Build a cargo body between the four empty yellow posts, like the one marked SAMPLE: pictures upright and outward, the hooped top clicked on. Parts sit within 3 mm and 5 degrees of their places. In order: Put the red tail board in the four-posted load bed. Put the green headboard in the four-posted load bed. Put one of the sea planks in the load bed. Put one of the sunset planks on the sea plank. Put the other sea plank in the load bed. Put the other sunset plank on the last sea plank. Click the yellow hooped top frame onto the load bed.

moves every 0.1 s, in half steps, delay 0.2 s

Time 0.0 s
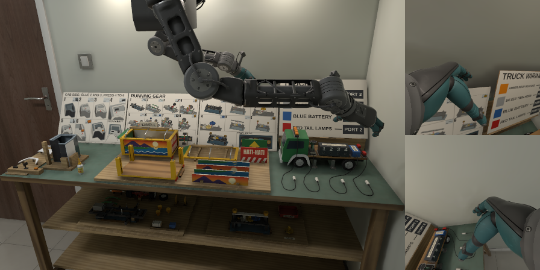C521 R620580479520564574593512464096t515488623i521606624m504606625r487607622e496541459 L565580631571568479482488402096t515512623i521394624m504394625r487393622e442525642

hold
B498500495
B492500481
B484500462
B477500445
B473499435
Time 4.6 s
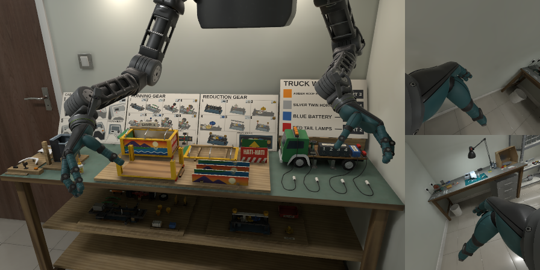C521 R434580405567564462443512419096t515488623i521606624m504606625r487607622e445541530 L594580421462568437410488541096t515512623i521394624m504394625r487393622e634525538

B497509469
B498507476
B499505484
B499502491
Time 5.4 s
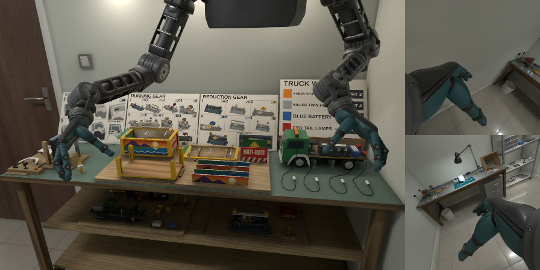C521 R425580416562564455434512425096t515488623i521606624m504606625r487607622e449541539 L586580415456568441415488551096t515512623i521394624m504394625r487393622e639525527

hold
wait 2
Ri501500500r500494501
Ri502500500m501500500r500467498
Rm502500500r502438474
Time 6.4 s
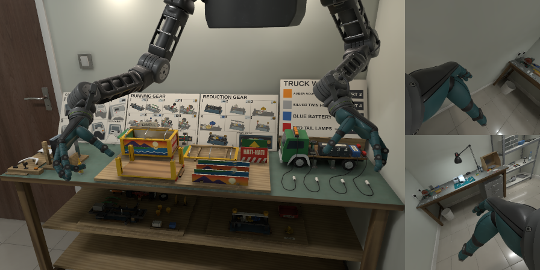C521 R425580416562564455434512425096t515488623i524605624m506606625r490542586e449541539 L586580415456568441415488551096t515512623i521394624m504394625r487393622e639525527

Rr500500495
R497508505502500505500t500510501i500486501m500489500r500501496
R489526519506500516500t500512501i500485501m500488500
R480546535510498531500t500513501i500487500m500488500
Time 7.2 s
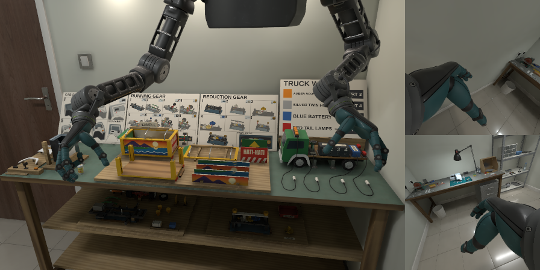C521 R420591424546580461434502425067t515505624i524585626m506589625r490540566e448542546 L586580415456568441415488551096t515512623i521394624m504394625r487393622e639525527

R470552555514486555500t500510500i500488500m500488500
R476542551512484554500t500510500i500488500m500488500
R478534547512484554500t500509500i500494500m500489500
R484528543510480553500t500509500i500496500m500495500
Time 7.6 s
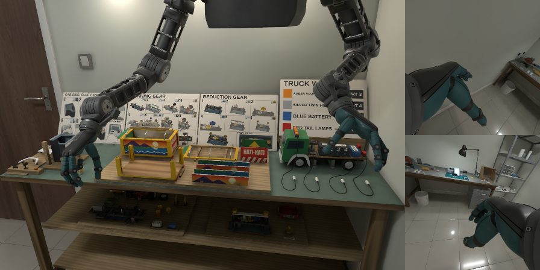C521 R412603436515595473444486419038t515519624i524570626m506574625r490540566e449543554 L586580415456568441415488551096t515512623i521394624m504394625r487393622e639525527

R491522538509478553500t500504500m500496500
R497518534507476552500t500504500
R506512529508472550500t500505499i499497499m500496499r500500499
R513508524506470549500t500502500i499500500m500499500r500499500
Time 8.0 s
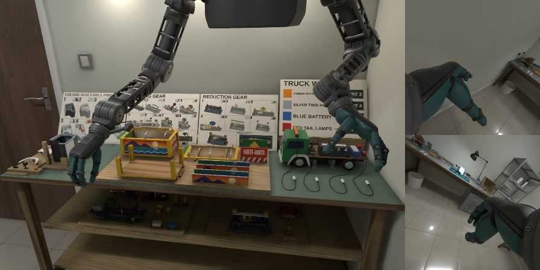C521 R408609445482596479463474411022t515527625i524564626m506565626r490540566e453544561 L586580415456568441415488551096t515512623i521394624m504394625r487393622e639525527

R520504518504468548500i500501500
R533504513503466546500m500501500
R543502511502462543500
R554500507501460540500r500501500
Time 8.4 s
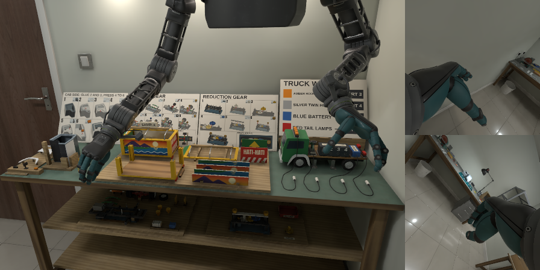C521 R410610449455586476493470405019t515530624i523564625m506564625r490540566e457545567 L586580415456568441415488551096t515512623i521394624m504394625r487393622e639525527

R563500507499458539500
R574502506498456537500
R585504506497454534500
R593504508498452532500
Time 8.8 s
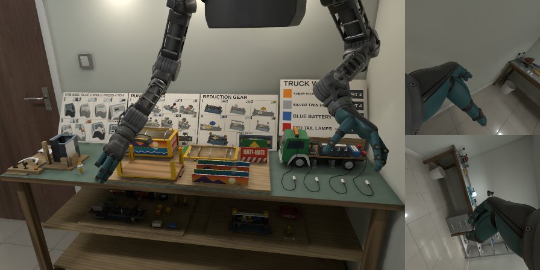C521 R421609450441571462528474408020t515529625i524564625m506564625r490540566e460545573 L586580415456568441415488551096t515512623i521394624m504394625r487393622e639525527

R601504511498450528500
R608508515497448525500
R614510520498448523500
R622512526498446519500
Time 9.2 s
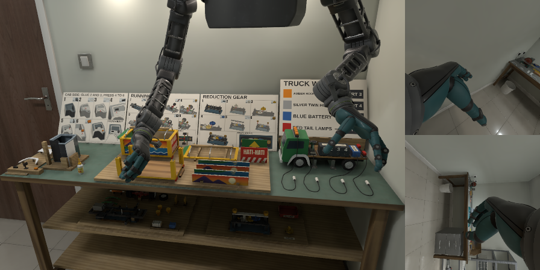C521 R440609451443557441562483424020t515529625i524564625m506564625r490541566e459544579 L586580415456568441415488551096t515512623i521394624m504394625r487393622e639525527

R626512532499446517500
R625514540500446515500
R625514545500446513500
R620516551502448510500
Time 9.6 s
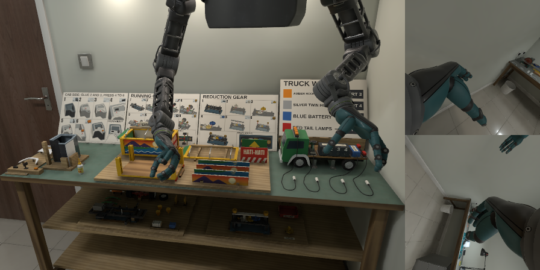C521 R466611456461549422587493452020t515529625i524564625m506564625r490541566e455541582 L586580415456568441415488551096t515512623i521394624m504394625r487393622e639525527

R615516556503448508500
R615516562504450506500
R611514569504450506500
R609514575506450505500
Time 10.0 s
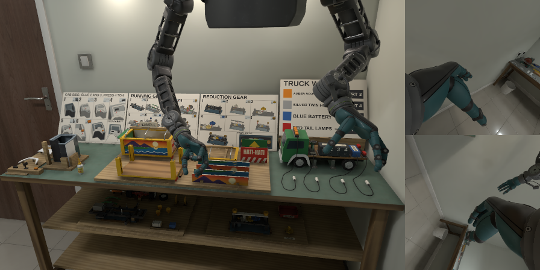C521 R491615466488548413599500486020t515529625i524564625m506564625r490541566e446538580 L586580415456568441415488551096t515512623i521394624m504394625r487393622e639525527

R602514580506450505500
R595514584507450503500
R594514592509450504500e474492452
R589512594509450504500e475494444
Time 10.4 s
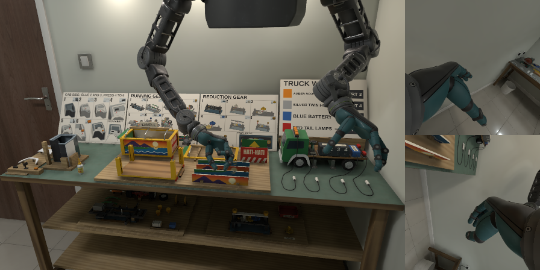C521 R514617482515551415598505521020t515529625i524564625m506564625r490541566e439536573 L586580415456568441415488551096t515512623i521394624m504394625r487393622e639525527

R584510599512450503500e479494435
R578508602514450504500
R571506608513450506500
R565504612513450506500
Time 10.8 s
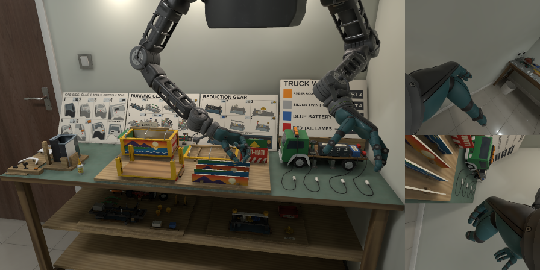C521 R533620502541557429585505553020t515529625i524564625m506564625r490541566e435534561 L586580415456568441415488551096t515512623i521394624m504394625r487393622e639525527

R555504618515448507500
R547500621516448508500
R538498621517446510500
R529496622518446513500e530510450
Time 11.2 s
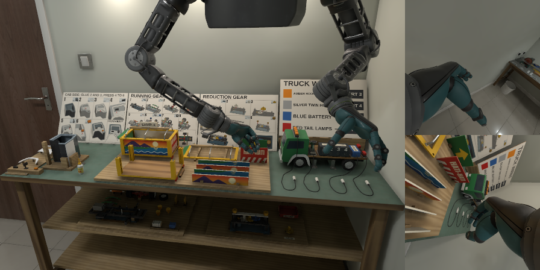C521 R546622526559565452561503579020t515529625i524564625m506564625r490541566e436534546 L586580415456568441415488551096t515512623i521394624m504394625r487393622e639525527

R520494619517446517500e533516476
R511492609515452516500e532520502
R506490582512462512500e526518506
R501494549509476509500
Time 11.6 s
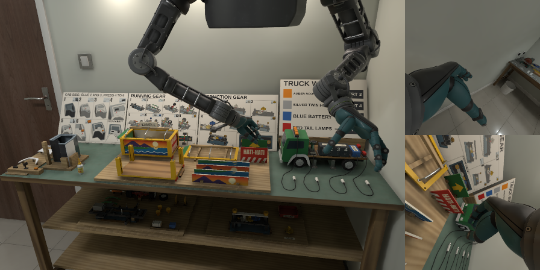C521 R551621552565575484528497596020t515529625i524564625m506564625r490541566e441537540 L586580415456568441415488551096t515512623i521394624m504394625r487393622e639525527

R501496522
R499500506501496503500
hold
hold
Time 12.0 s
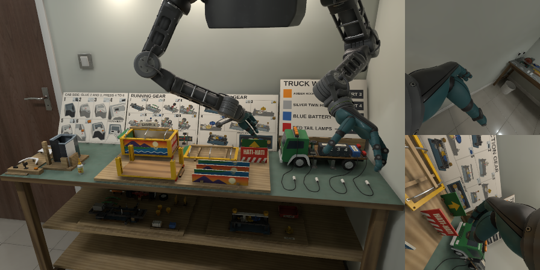C521 R551621562562578496514493599020t515529625i524564625m506564625r490541566e444538540 L586580415456568441415488551096t515512623i521394624m504394625r487393622e639525527

hold
R499518502
R499538506
R499552511498498499500
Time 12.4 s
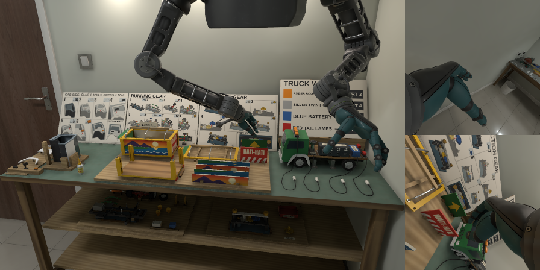C521 R551621562562579497514493599020t515529625i524564625m506564625r490541566e444539540 L586580415456568441415488551096t515512623i521394624m504394625r487393622e639525527

R499556513497496501500
R498558510
R498554508
R500550504
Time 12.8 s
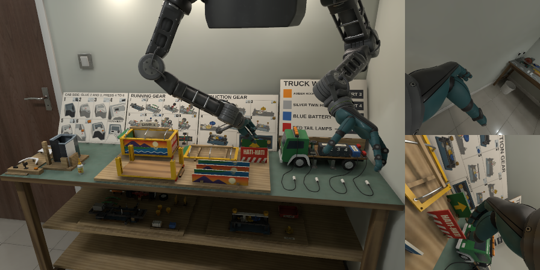C521 R551631564562579497512494599020t515529625i524564625m506564625r490541566e450542542 L586580415456568441415488551096t515512623i521394624m504394625r487393622e639525527

R499546502
R499542502
R500536500
R500522500
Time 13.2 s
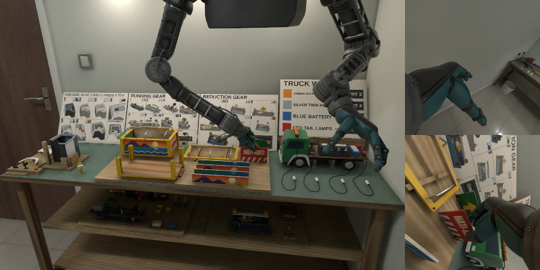C521 R551641565562579497512494599020t515529625i524564625m506564625r490541566e455544545 L586580415456568441415488551096t515512623i521394624m504394625r487393622e639525527

hold
hold
Rt500506500i500495500m500495500
hold
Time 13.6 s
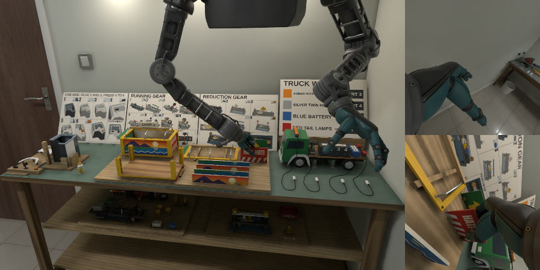C521 R551645564561579497512495599020t515529625i524564625m506564625r490541566e457545546 L586580415456568441415488551096t515512623i521394624m504394625r487393622e639525527

Rt500506500i500495500m500495500
Rt500505500i500494500m500495500
Rt500505500i500495500m500495500
Rt500505500i500494500m500495500
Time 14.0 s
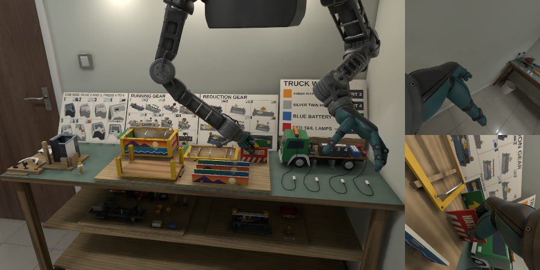C521 R551645564561579497512495599007t515536625i524558626m506558625r490541566e457545546 L586580415456568441415488551096t515512623i521394624m504394625r487393622e639525527

Rt500505500i500494500m500495500
Rt500505498i499497499m500498499
Rt501513495i498494497m500496497r500500498
Rt502520491i497492495m499493495r500500497
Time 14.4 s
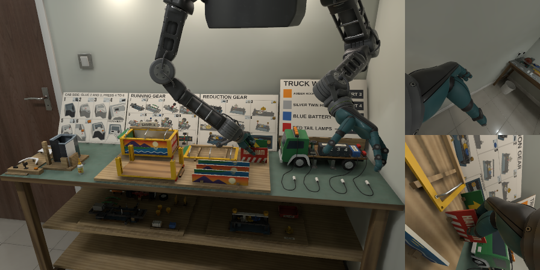C521 R551645565561579497512495599001t515538625i524554627m506554626r490541566e457545546 L586580415456568441415488551096t515512623i521394624m504394625r487393622e639525527

Rt503521491i498490495m499491495
Rr500500497
R500486500r500500497
R498460499500498500500t502519492
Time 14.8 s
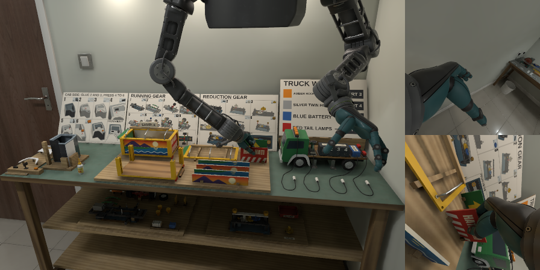C521 R551645564561579497512495599000t515541624i524554625m506554625r490541563e457545546 L586580415456568441415488551096t515512623i521394624m504394625r487393622e639525527

R479438488498490499500r500500497
R452428471496478500500e440466468
R424442454494466499500e439462470
R407466444494458499500r500501497
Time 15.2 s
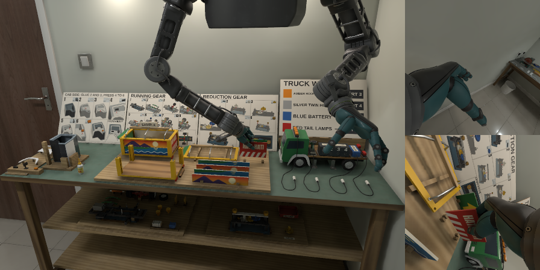C521 R546635562562579500505496600000t515541624i524554625m506554625r490541559e449541541 L586580415456568441415488551096t515512623i521394624m504394625r487393622e639525527

R396488439495452497500
R393494435493450497500
R394494440494448495500r500501499
R393492446494448495500
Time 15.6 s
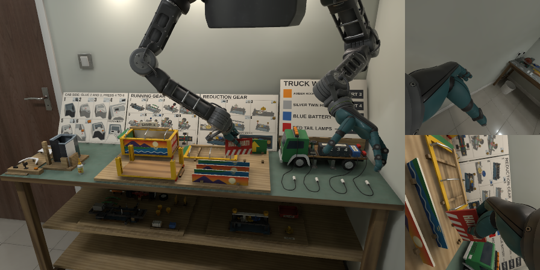C521 R526630551560578515474501597000t515541624i524554625m506554625r490542556e440533533 L586580415456567441415488551096t515512623i521394624m504394625r487393622e639525527

R391490449494446495500
R389484455494444495500e471466478
R390480462494442495500e467468489
R392476472496442494500e464470506
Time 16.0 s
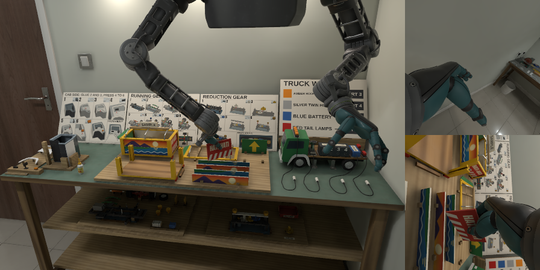C521 R504627542554577534440507580000t515541624i524554625m506554625r490542556e434525525 L586580415456567441415488551096t515512623i521394624m504394625r487393622e639525527

R395472480497442492500e464466507
R399468490497442492500e460466519
R401466496497440492500e458464518
R403466499497442492500e459466527
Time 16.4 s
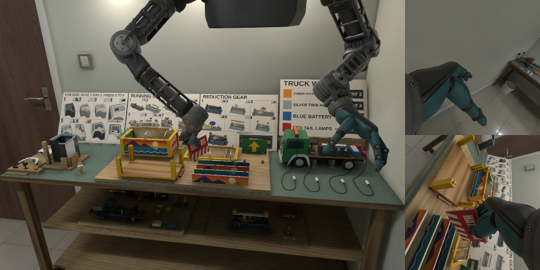C521 R482621538540576551414512550000t515541624i524554625m506554625r490542556e426519527 L586580415456568441415488551096t515512623i521394624m504394625r487393622e639525527

R418478497499450493500e468472522
R438498500500462496500e483486518
R464510501501476498500e495500511
hold
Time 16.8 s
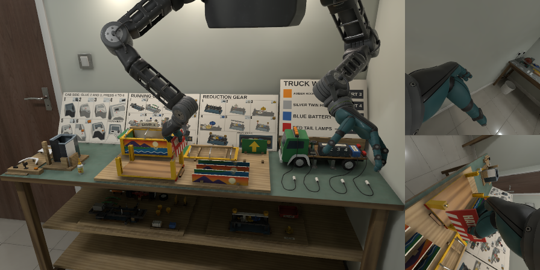C521 R464617538524575562403517517000t515541624i524554625m506554625r490542556e419513532 L586580415456568441415488551096t515512623i521394624m504394625r487393622e639525527

R496502500500498500500
hold
hold
hold
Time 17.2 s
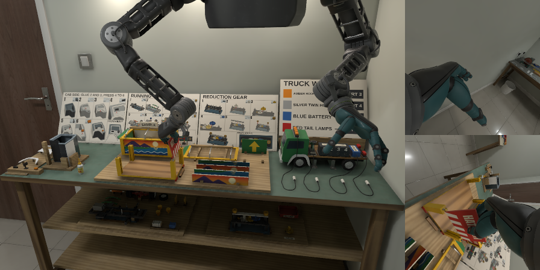C521 R462618538522574563402517513000t515541624i524554625m506554625r490542556e419513533 L586580415456568441415488551096t515512623i521394624m504394625r487393622e639525527

R502500501
Rt503519493i497489496r500501500
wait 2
R501502503502500501500
R502504505503502503500
R501506507505502504500
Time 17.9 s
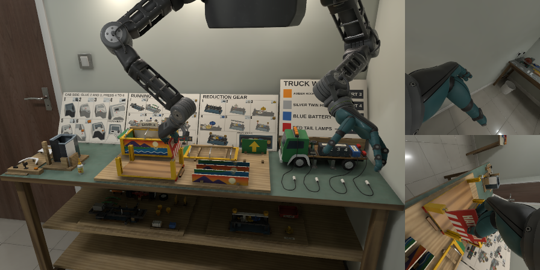C521 R462618538522574563402517513000t515540624i524554626m506554625r490543556e419513533 L586580415456568441415488551096t515512623i521394624m504394625r487393622e639525527

R501506507505502504500
hold
hold
R500504500
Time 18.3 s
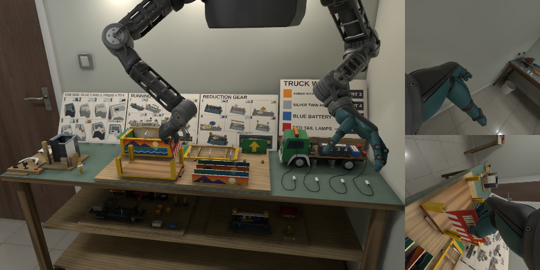C521 R463619540520573565402514515000t515540624i524554626m506554625r490543556e421515532 L586580415456568441415488551096t515512623i521394624m504394625r487393622e639525527

R500508500
R500510500
R500506500501502498500
R498504499500504500500
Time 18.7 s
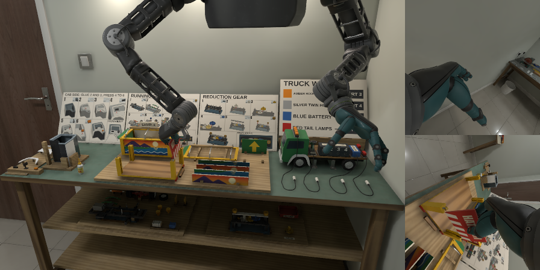C521 R463620540520573565402514515000t515540624i524554626m506554625r490543556e421516532 L586580415456568441415488551096t515512623i521394624m504394625r487393622e639525527

R496502498500506500500
R498502499501506503500
R498500499501506503500
R502502496499502502500
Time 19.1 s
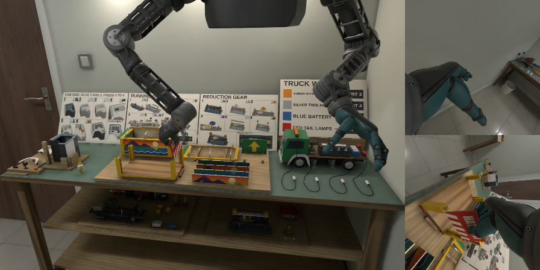C521 R462620540523573565403514518000t515540624i524553625m506555625r490543556e421516532 L586580415456568441415488551096t515512623i521394624m504394625r487393622e639525527

R501504494497498501500
R503504495495496502500
R503504495493496501500
R502504496493498501500
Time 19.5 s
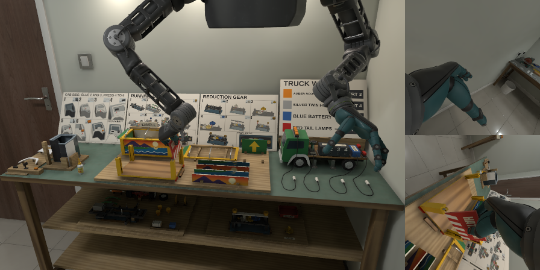C521 R462621540522573564403513518000t514540624i524553625m505555625r490543556e422516532 L586580415456568441415488551096t515512623i521394624m504394625r487393622e639525527

R500506496495498502500
R500506496497498503500
R501504494497496505500t506520492m500490495
R501504494497496505500
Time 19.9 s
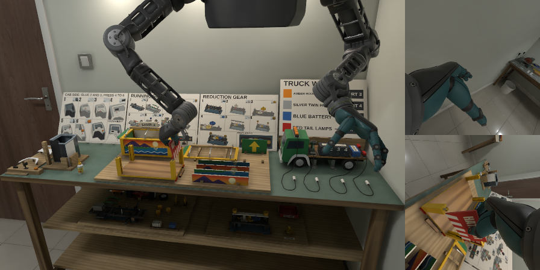C521 R462621540520576562402512516000t513540624i524553625m505555625r490543556e422516532 L586580415456568441415488551096t515512623i521394624m504394625r487393622e639525527

R503504495497496505500
R507506494500498515500
R516508494501498522500
R520510496502500525500t508519492
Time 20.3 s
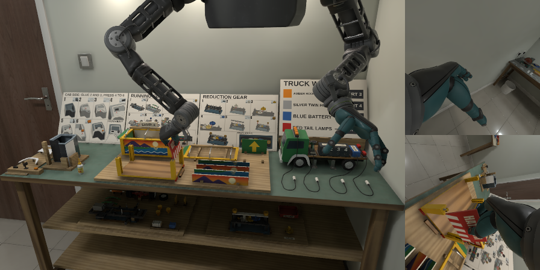C521 R462621540515577562401509514000t513541624i524553625m506555625r490543556e423518531 L586580415456568441415488551096t515512623i521394624m504394625r487393622e639525527

R517510497501500521500
R509504504502500514500i497489495
R505502504
hold
